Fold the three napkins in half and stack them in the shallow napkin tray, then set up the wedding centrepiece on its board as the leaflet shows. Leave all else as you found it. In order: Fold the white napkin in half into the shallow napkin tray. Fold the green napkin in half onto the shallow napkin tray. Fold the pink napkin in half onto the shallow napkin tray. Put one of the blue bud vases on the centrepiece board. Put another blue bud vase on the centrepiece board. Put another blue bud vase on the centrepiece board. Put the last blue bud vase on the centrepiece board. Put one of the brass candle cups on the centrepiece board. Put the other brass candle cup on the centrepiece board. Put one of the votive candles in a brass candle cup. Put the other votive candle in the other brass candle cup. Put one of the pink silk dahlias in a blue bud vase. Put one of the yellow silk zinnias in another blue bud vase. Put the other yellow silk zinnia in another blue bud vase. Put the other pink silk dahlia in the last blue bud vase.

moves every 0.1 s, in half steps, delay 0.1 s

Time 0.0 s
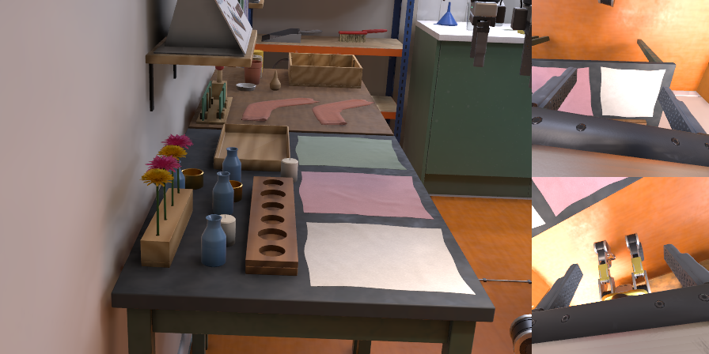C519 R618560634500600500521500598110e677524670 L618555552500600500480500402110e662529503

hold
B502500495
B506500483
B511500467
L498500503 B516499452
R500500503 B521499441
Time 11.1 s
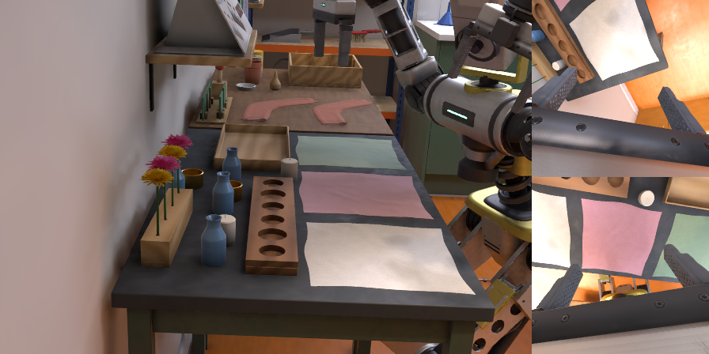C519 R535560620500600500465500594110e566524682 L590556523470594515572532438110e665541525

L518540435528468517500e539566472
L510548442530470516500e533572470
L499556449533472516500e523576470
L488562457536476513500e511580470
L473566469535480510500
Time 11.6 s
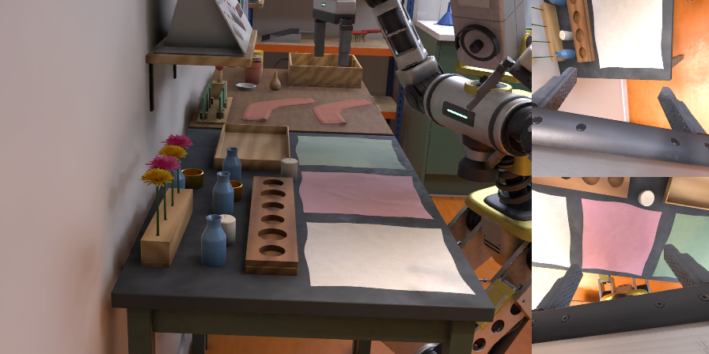C519 R535560620500600500465500594110e566524682 L592569507450582529578557473110e675560517

L461568482534484509500e488580470
L446568498535488507500e477578472
L433564514533494503500e461572472
L422560528530498501500e447566474
Re499502502 L416552543527500498500e439556478
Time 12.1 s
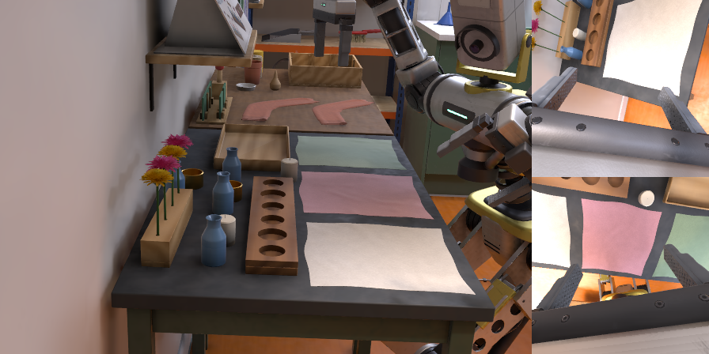C519 R535560619500600500465500594110e566524682 L578586506441566547575566502110e670581509

L414546555522504494500e434546481
L414538565516508492500e427530483
L425540566509510489500e429516487
L442534558501510486500e435502492
L456532550495510481500e441488494
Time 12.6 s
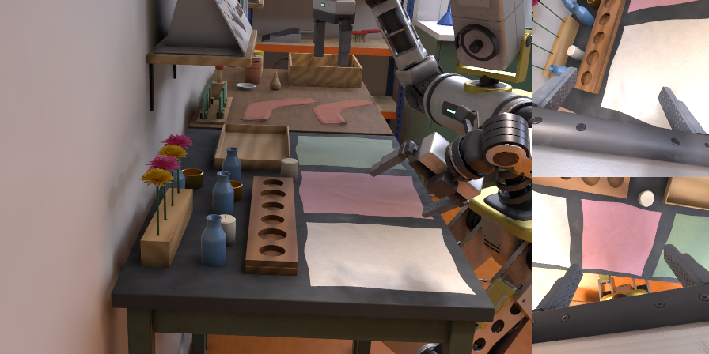C519 R535561620500600500465500594110e566524682 L557598521449562560580559507110e651591504

L469534539487508477500e448480498
Re499498502 L481534528483506476500e457476500
L489534517480504477500e464472504
L495530506477502477500e466468504
L498524499477502477500e468464505
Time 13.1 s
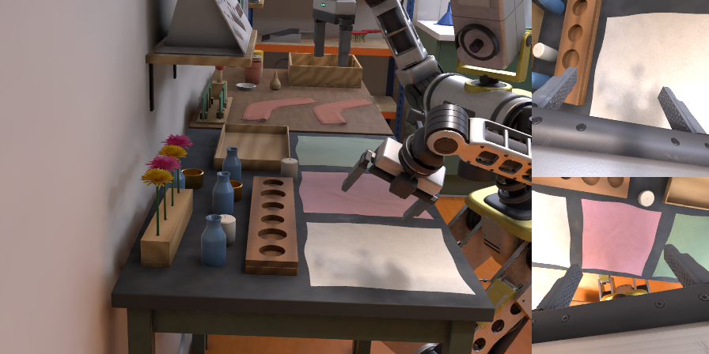C519 R535560620500600500465500594110e566524682 L550607529468578553591541495110e638586504

L501518493476500479500e472464506
L503516487475498480500e477462507
L506512482474496482500e483456509
L508506476475494483500e485460509
L511502473475494483500e490462510
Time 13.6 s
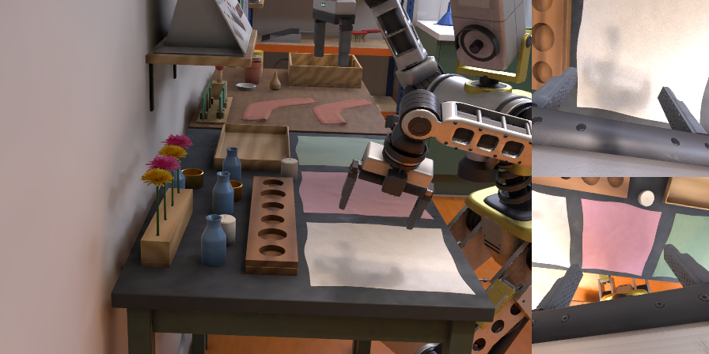C519 R535561620500600500465500594110e566524682 L551611526484593533597521489110e631576506

L512500471475494486500e490464510
L511496470477494487500e491464511
L512494471479492488500e493470509
L511492473482492491500e498474509
L511492476483494492500e498476509
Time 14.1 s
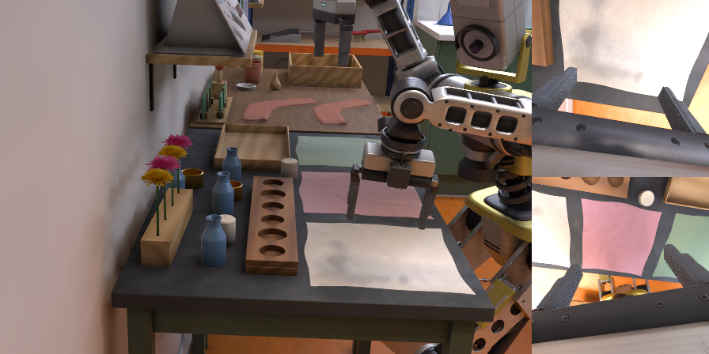C519 R535560620500600500465500594110e566524682 L554610518495599512600506493110e629567508

L510490477485494493500e499478507
L510492480489494494500e501482506
L507494485491496495500e501486506
L504496488492496497500e499490504
hold
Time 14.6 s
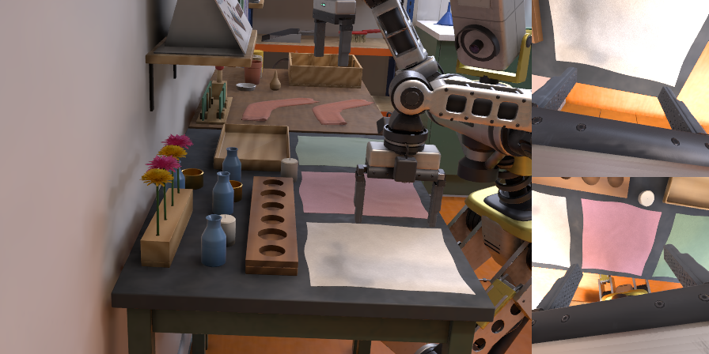C519 R535560620500600500465500594110e566524682 L557608513500600501600500497110e629562510

L501498498
hold
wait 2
R501502498500502500497 L500500500500500500497
R502502497500504500494 L500500500500500500494
R502504494500506500500
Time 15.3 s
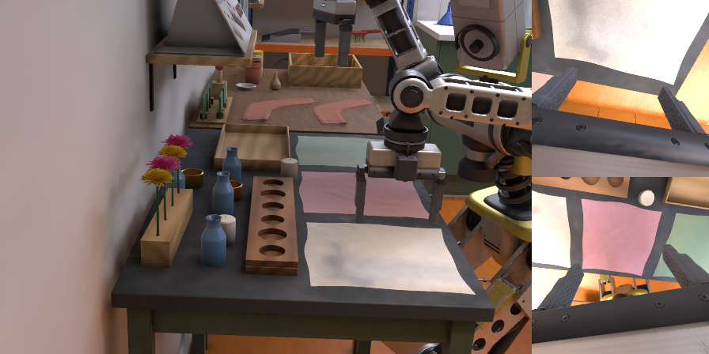C519 R535561619500600500466500594104e566524682 L557608512500600500600500498110e629561510

R503506492500510500497 L500502500500500500491
R506510489500514500500
R508512486500518500497 L501502498500500500495
R509514482500520500500e493506492 L501502498
R510516480500522500496e486510492 L500504500500500500496
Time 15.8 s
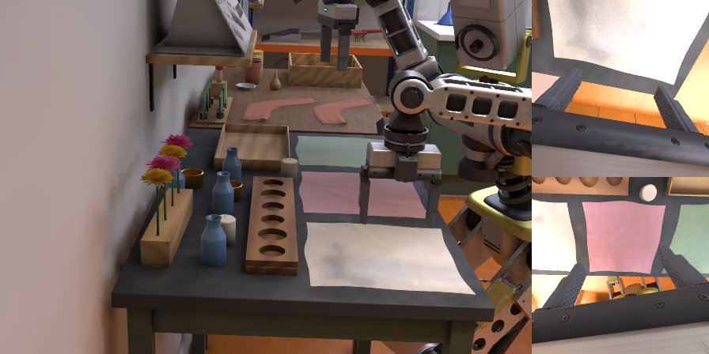C519 R537563617500600500478500597098e566524681 L557608512500600500600500498098e629561510

R510518480500526500500
R512520479500528500497 L500502500
R514522475500530500500 L500504500
R514524473500532500497 L500506500500500500494
R514524473500532500500e499500482
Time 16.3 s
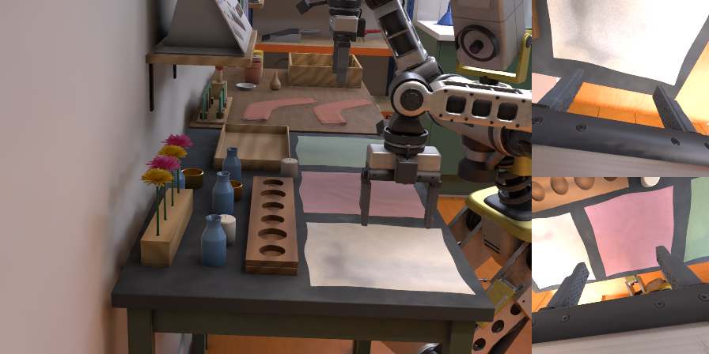C519 R540568610500600500503500600088e565524677 L557609512500600500600500498088e629561510

R514526473500534500497e495504483 L500504500500500500497
R513528470500536500500e498504480 L500506500
R516530467500536500497e500504477 L500506500500500500497
R517530465499536502500 L500506500
R516532467497538500497e501504476 L500506500500500500497
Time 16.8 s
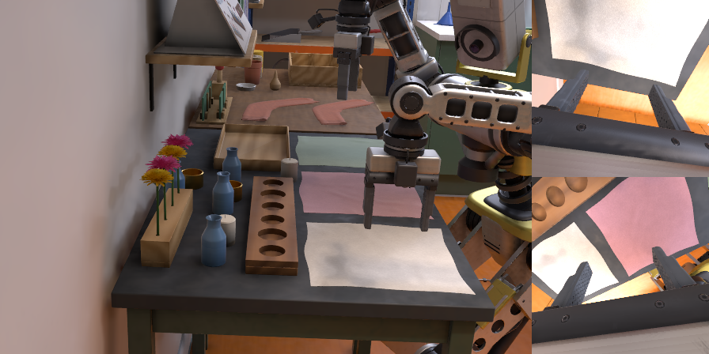C519 R544576602500600501535499594082e565525672 L557611512500600500600500498082e629562510

R516532467498540499500e503506474 L503506500
R516534467500538500497 L500506500500500500497
R516534467500538500500 L500506500
R516536467500538500497e495510471 L500508500500500500497
R516538467500538500500e492512471 L500508500
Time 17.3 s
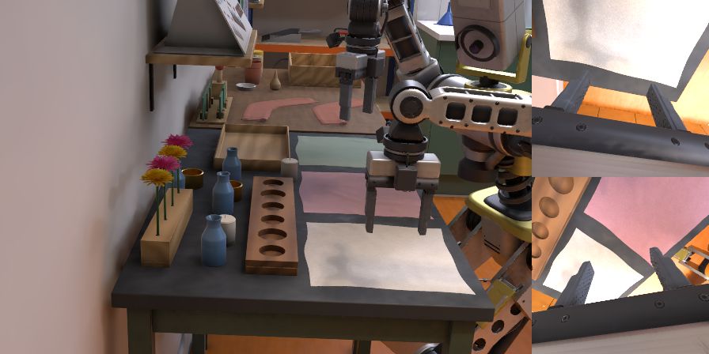C519 R548585593500600500566500575073e567526664 L557612512500600500600500498073e629563510

R514538465500536500497e505510468 L500508500500500500497
R516536467500536500500e511508466 L500508500
R513536467499534502497e505512468 L500508500500500500497
R512538469499532502500e501514470 L500510500
R512540469498532499497e496516469 L500510500500500500497
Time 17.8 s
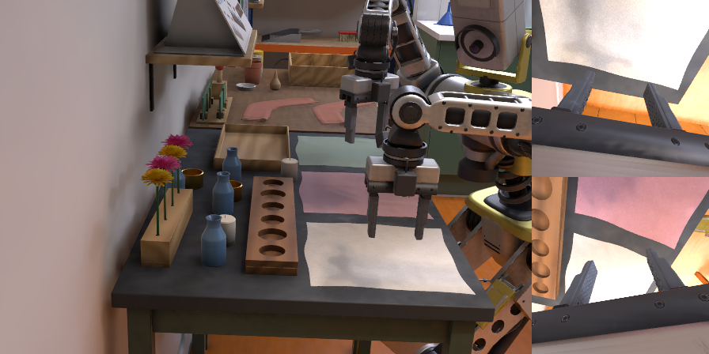C519 R552595584500600500587500549067e568529655 L557615512500600500600500498067e629563509

R512540469498530499500e492520471 L500510500
R511540470500528500496e488524473 L500510500500500500496
R509538472500524500500e484526475 L500510500
R510540475500522500500e483528476 L500510500
R508544473500522500500e480532477 L500516500
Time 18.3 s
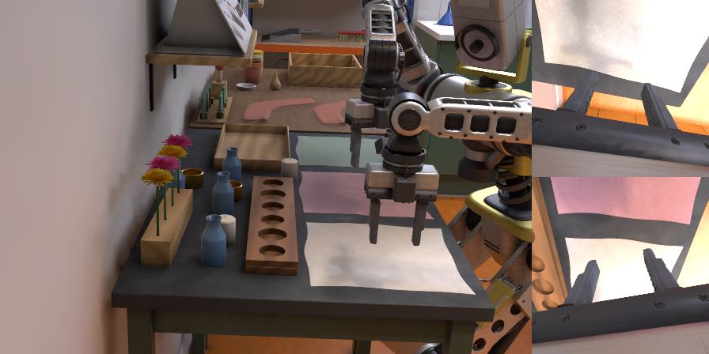C519 R556606576500600500597500525060e565535647 L557617512500600500600500498060e629564509

R507550472500520500495e483536474 L501522498500500500495
R507560472500520500500e483540474 L500530500
R507568472499520502500e478550470 L500536500
R507568472499518502500e475554473 L500538500
R504562475500514500495e477554477 L500536500500500500495
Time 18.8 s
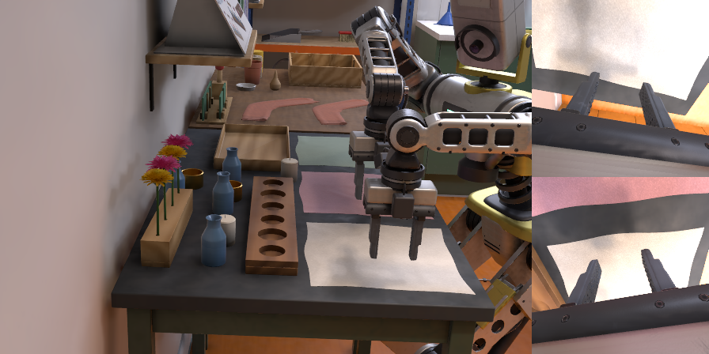C519 R557621569500600500600500506055e560546639 L557625512500600500600500498055e629566508

R502548481500510500500e481546482 L500528500
R503532487500508500500e485536490 L500520500
R502516494 L500510500
hold
hold
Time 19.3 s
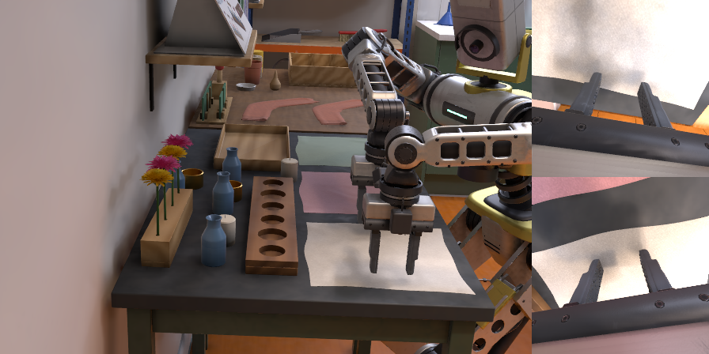C519 R558631565500600500600500498050e556557635 L557631512500600500600500498050e629568508

hold
R500506500 L500508500
R502514501498500499500 L499516502
R502520501 L500522503
R500520500 L500522503
R500518500 L500518500
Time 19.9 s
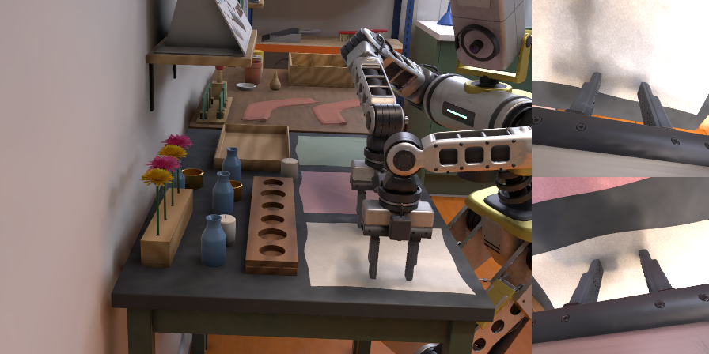C519 R558634566501600500600499498050e555558635 L557634513500600500600500498050e629569508

R500514500 L500512500
R500508500 L500508500
R500510500500500500500e493510502 L501510498
Re492512501
hold
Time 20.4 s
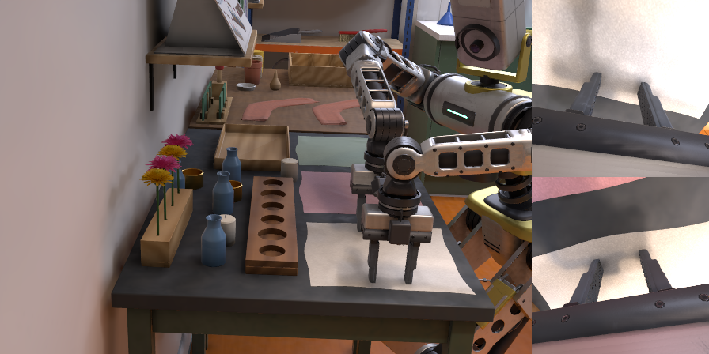C519 R558635565500600499600500498050e554559634 L557635513500600500600500498050e628570507

hold
hold
R500508500500500500496 L500508500500500500496
R500504500500500500490 L500506500500500500490
hold
R500504500500500500495 L498504499502500501494
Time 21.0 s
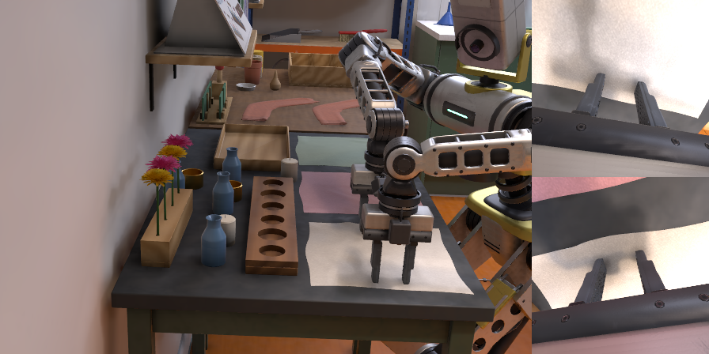C519 R558635565500600499600500498041e554559635 L557635513500600499600500498041e628570508

hold
hold
R499504502500500500494 L498504499500500500495
hold
hold
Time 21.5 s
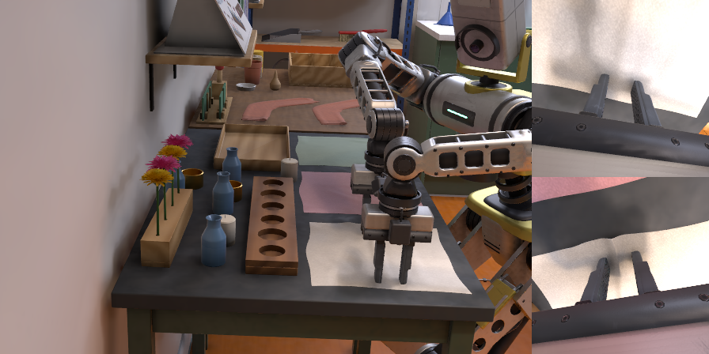C519 R558635565500600499600500498031e554559635 L557635513500600500600500498031e628570507

R500504500500500500495 L500504500500500500494
hold
hold
R497504500503500500494 L500504500500500500495
hold
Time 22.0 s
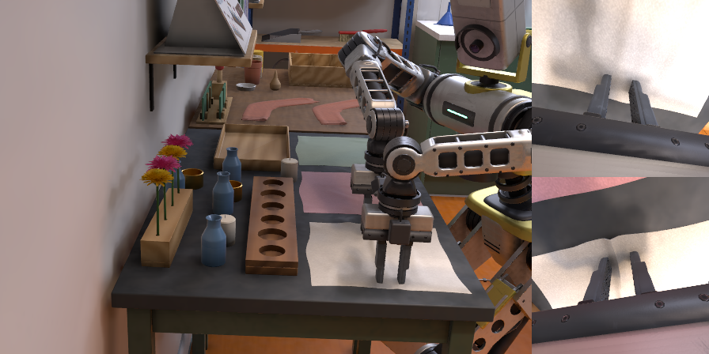C519 R559635566500600499600500498027e554559635 L557635513500600500600500498026e628570507

R500504500500500500500
hold
R500504500500500500495 L498504499500500500494
hold
hold
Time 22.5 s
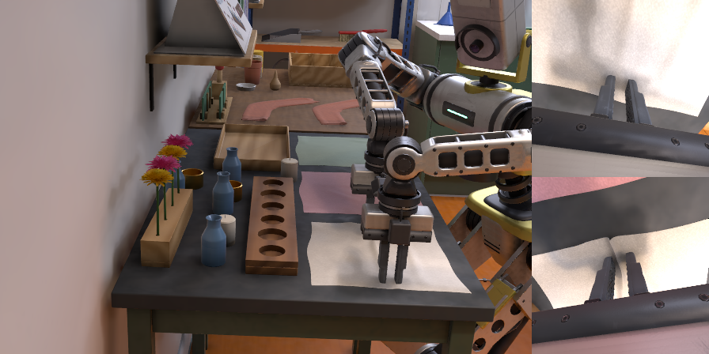C519 R558635565500600499600500498017e554559635 L557635513500600499600500498016e628570507

hold
R499504502500498500493 L501504498502500501494
hold
R500504500500500500500
hold
R500504500500500500495 L498504499500500500495
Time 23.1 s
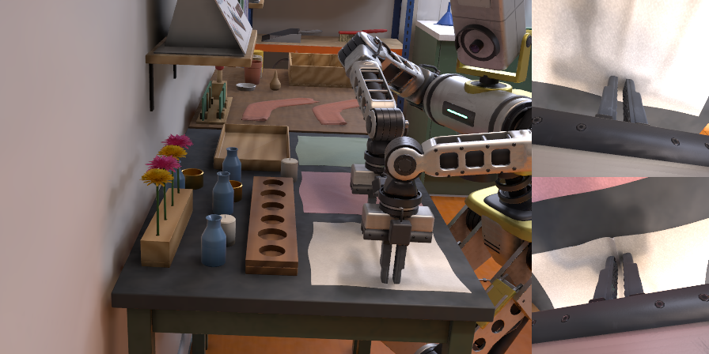C519 R558635566500600499600500498010e554559635 L557635513499600500600501498009e629570507

R500504500500500500495 L498504499500500500495
R500504500
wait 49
L498496499
L498488499500500500525
L497488500
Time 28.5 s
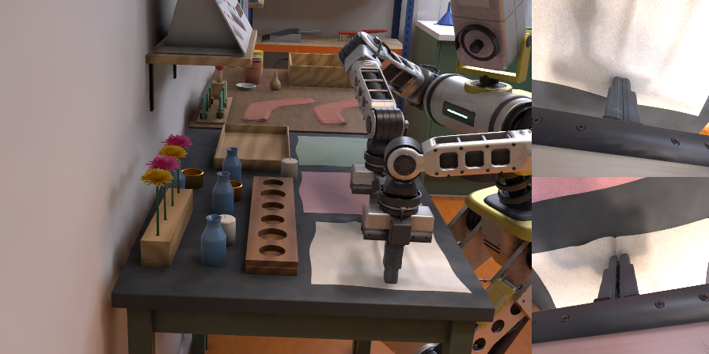C519 R558635565500600499600500498002e554559635 L557635513500600500600500498000e629570507

L496492502500500500540
L497496500500500500527
hold
hold
hold
L500504500
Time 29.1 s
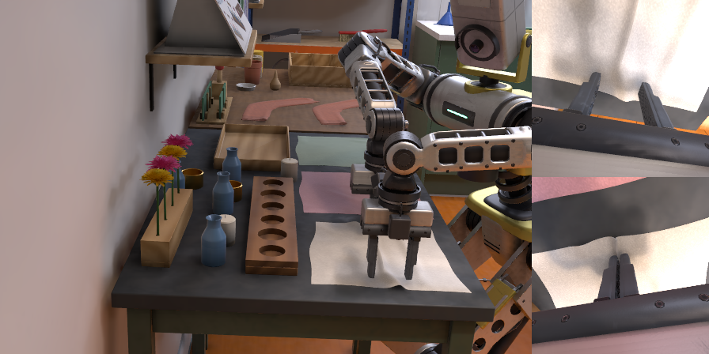C519 R558635565500600499600500498002e554559635 L557633513500600500600500498052e628569508

L500508500
L500514500
L500514500
L500512500
L500510500
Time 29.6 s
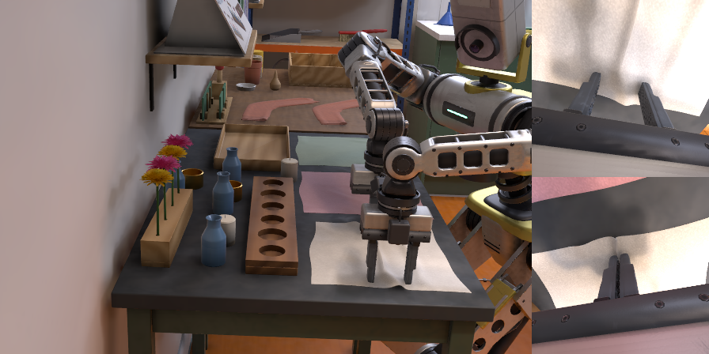C519 R558635566500600499600500498002e554559635 L557635513500600500600500498052e628570507

hold
hold
hold
L500510500500500500496
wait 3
L500510500502500501495
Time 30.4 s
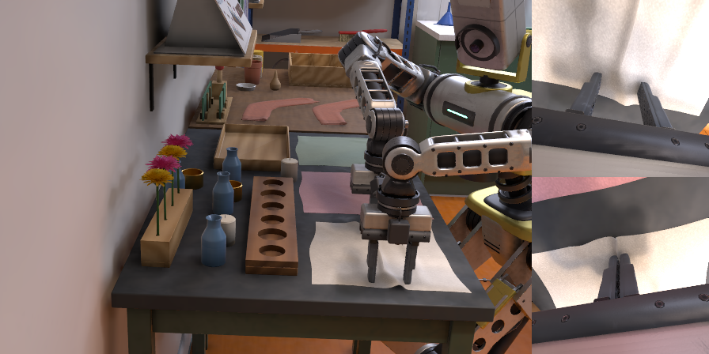C519 R558635566500600499600500498002e554559635 L557635513500600499600500498050e628570508

hold
L498510499500500500495
hold
L498510499502500501496
hold
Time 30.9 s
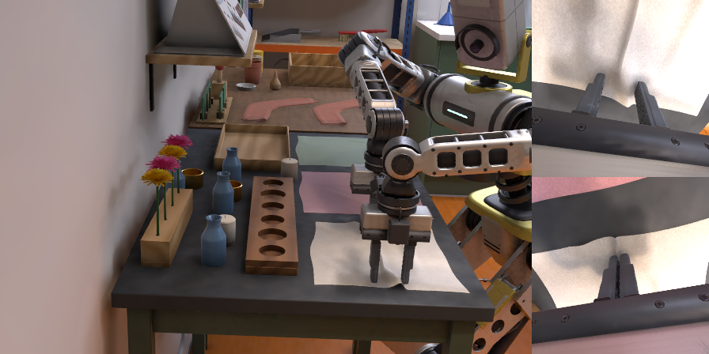C519 R558635566500600499600500498002e554559635 L557635513500600499600500498041e628570508

hold
L498510499500500500500
L500510500500500500495
hold
hold
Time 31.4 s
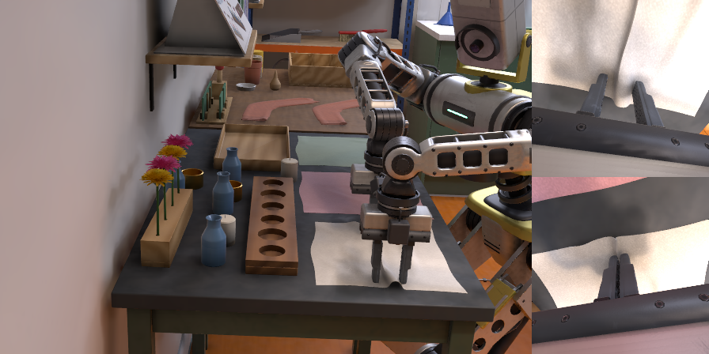C519 R558635566500600499600500498002e554559635 L557635513500600500600500498035e628570507

hold
L500510500500500500496
hold
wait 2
L498510499502500501495
hold
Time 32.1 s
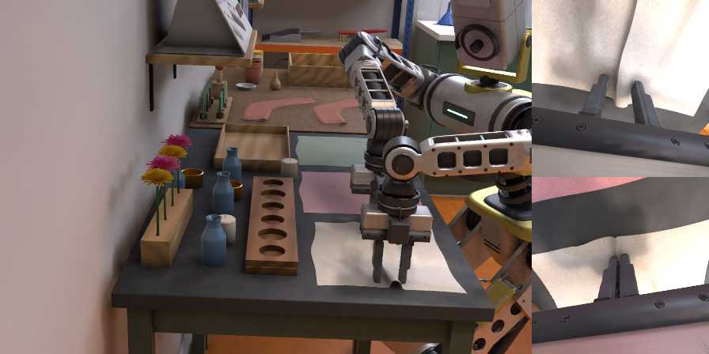C519 R558635566500600499600500498002e554559635 L557635513500600499600500498032e628570507

hold
L498510499500500500500
L498510499500500500495
hold
hold
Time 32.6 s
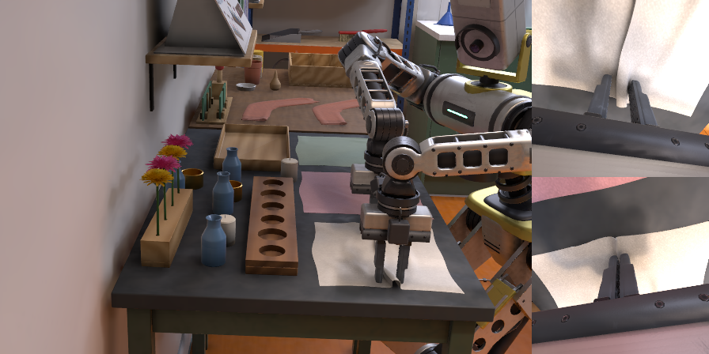C519 R558635566500600499600500498002e554559635 L557635513500600500600500498025e628570507

hold
L498510499500500500495
hold
L500510500500500500495
hold
L501510498500500500496
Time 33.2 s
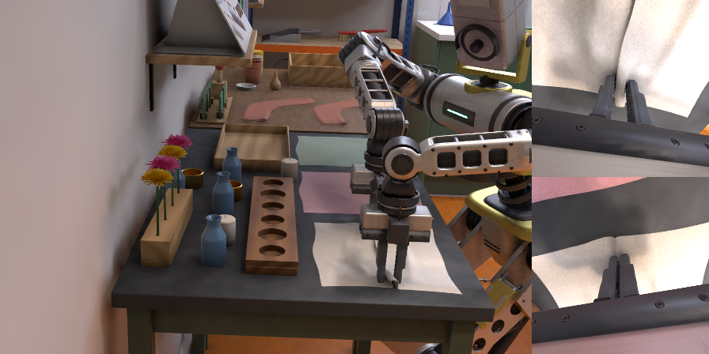C519 R558635566500600499600500498002e554559635 L557635513500600499600500498017e628570508

hold
L500510500503500500494
hold
L498510499500500500500
hold
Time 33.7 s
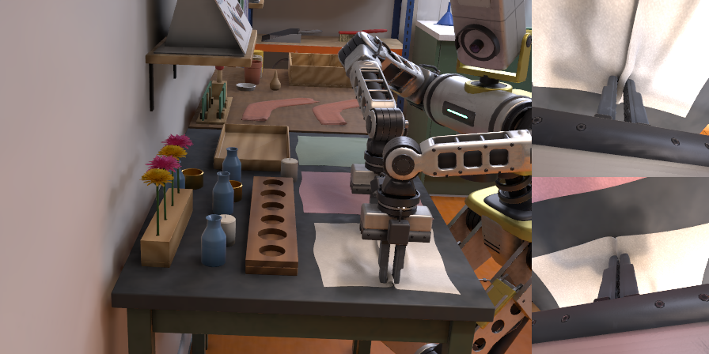C519 R558635566500600499600500498002e554559635 L557635513500600500600500498011e628570507

L498510499500500500495
L500510500500500500495
L500510500500500500495
L498510499500500500495
L498510499
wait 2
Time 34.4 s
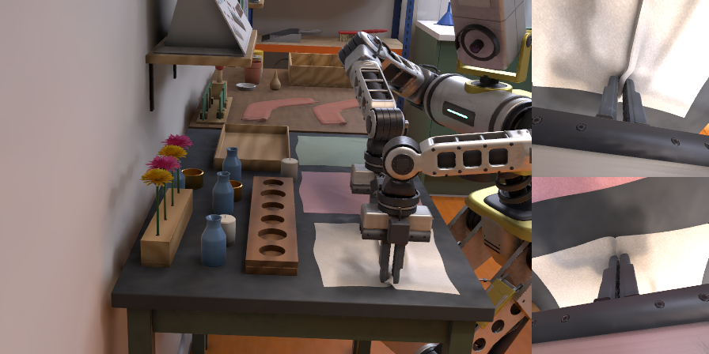C519 R558635566500600499600500498002e554559635 L557635513500600499600500499009e628570507

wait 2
R500502500 L498506499
R500498500 L498502499
R500490500 L498494499
R500482500 L500484500e503488502
R500478500 L501480498
R500478500 L500476500
R499476502 L498472499
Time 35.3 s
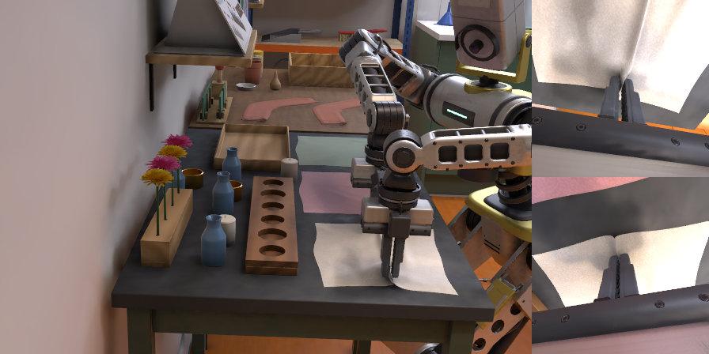C519 R558632565500600499600500498002e554558635 L557632513500600499600500498006e628569508

R499472502 L498468499
R500466500 L500464500
R500462500 L500462500
R500458500 L500460500
R500456500 L500456500
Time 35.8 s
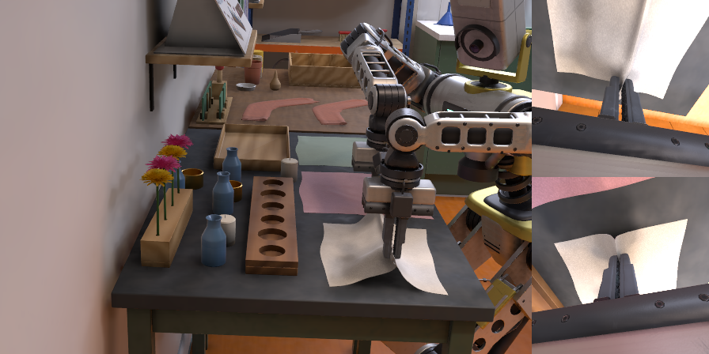C519 R558623566500600499600500498002e555555637 L557623513500600499600500498006e629566508

R500456500 L500454500
R500456500 L500456500
R500458500 L500458500
R500460500 L500460500e498480509
R500464500 L500464500
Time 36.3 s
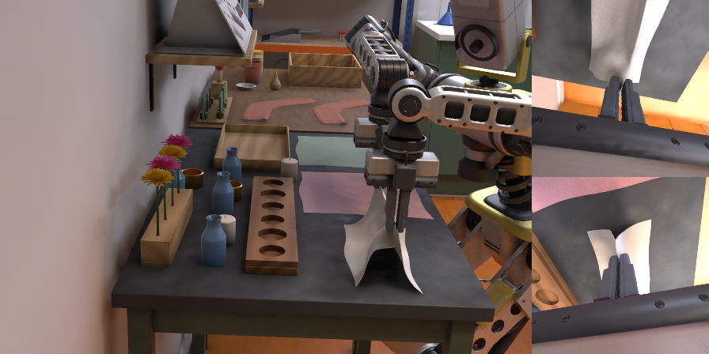C519 R558611565500600499600500498002e557551638 L557611513500600499600500498006e629563510

R502468501 L500468500
R502472507 L502472504
R503474512 L503474512
R503474522 L504474524
R505476532 L504476531
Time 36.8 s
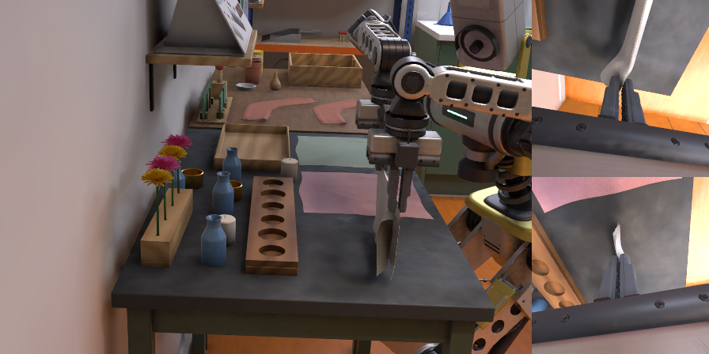C519 R559603567500600499600500498002e558547640 L557602515500600499600500499006e628559511

R506476538 L507478536
R506478541e496472538 L508480539
R508482539 L506480538
R506486535 L506484535
R505490526 L505490526
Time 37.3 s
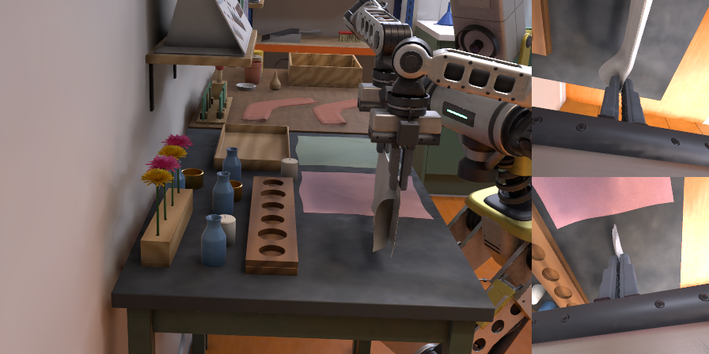C519 R560597577500600499600500498002e557541649 L559597525500600499600500499006e629556513

R504492518 L504494518
hold
hold
hold
L500500500
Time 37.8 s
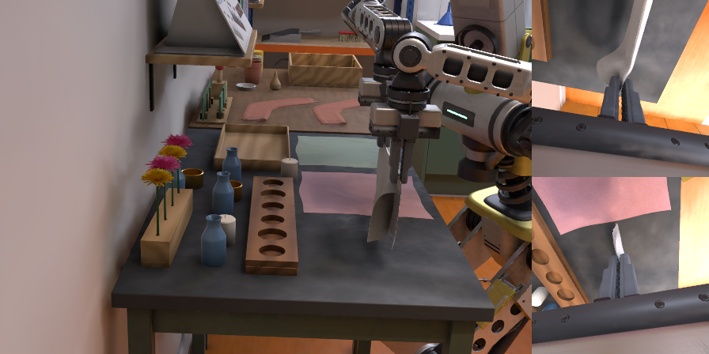C519 R561595580500600499600500498002e556539653 L559596528500600499600500499006e629555513

hold
hold
hold
hold
hold
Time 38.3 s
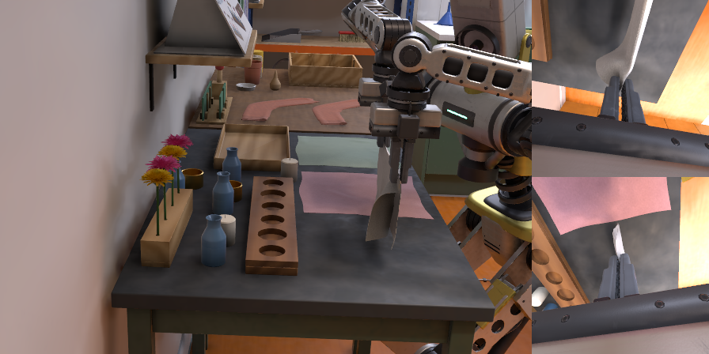C519 R561595580500600499600500498002e556539653 L559596528500600499600500499006e629555513

hold
hold
hold
hold
hold
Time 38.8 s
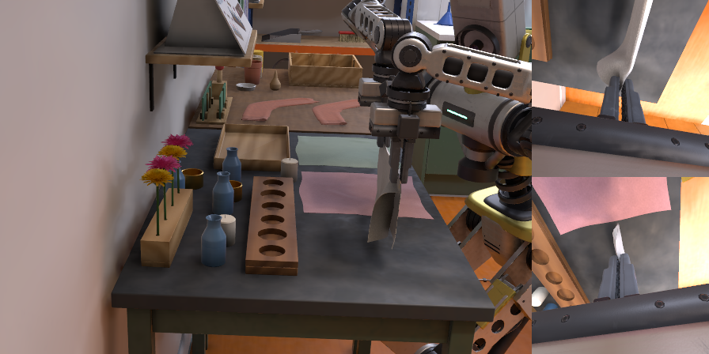C519 R561595580500600499600500498002e556539653 L559596528500600499600500499006e629555513

hold
B500500497
B500500487
B500500473
R499500502 L499500502500502500500 B500500458
